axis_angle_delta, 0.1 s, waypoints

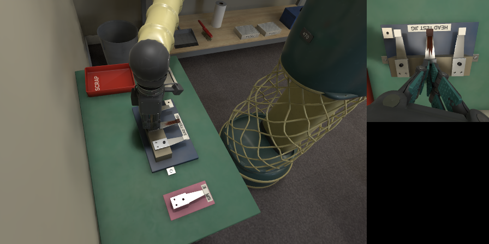R 815 160 72, 0 -1 -100, 26 97 -1, 7. Camera 891 522 605, -26 -52 -81, -95 30 11

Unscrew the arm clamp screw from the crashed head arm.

position: 0.0 0.6 0.2; rotation: 0.03 -0.01 1.00 14.7; gripper: 0.5
